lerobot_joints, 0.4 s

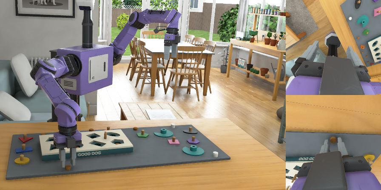R joints 118 70 33 50 -38 -88 31, 454 -693 41, 0 0 -100, -56 -83 0, 29. L joints 150 5 37 65 16 -112 67, 530 94 367, 0 0 -100, 0 -100 0, 94. Torso joints 803. Base. Camera 1237 -1674 658, -42 87 -26, 89 45 5
{"right_j1.pos": 118.3, "right_j2.pos": 70.3, "right_j3.pos": 33.3, "right_j4.pos": 50.3, "right_j5.pos": -37.5, "right_j6.pos": -88.1, "right_j7.pos": 31.3, "right_grip.pos": 31, "left_j1.pos": 149.8, "left_j2.pos": 4.8, "left_j3.pos": 36.6, "left_j4.pos": 65.0, "left_j5.pos": 15.8, "left_j6.pos": -112.5, "left_j7.pos": 67.0, "left_grip.pos": 100, "t1.pos": 803.5, "forward.pos": 0.0, "left.pos": 0.0, "turn_left.pos": 0.0}

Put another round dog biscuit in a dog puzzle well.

{"right_j1.pos": 115.9, "right_j2.pos": 69.6, "right_j3.pos": 33.4, "right_j4.pos": 49.2, "right_j5.pos": -36.4, "right_j6.pos": -86.4, "right_j7.pos": 29.9, "right_grip.pos": 21, "left_j1.pos": 149.7, "left_j2.pos": 4.7, "left_j3.pos": 36.6, "left_j4.pos": 64.8, "left_j5.pos": 15.8, "left_j6.pos": -112.6, "left_j7.pos": 67.1, "left_grip.pos": 100, "t1.pos": 803.5, "forward.pos": 0.0, "left.pos": 0.0, "turn_left.pos": 0.0}
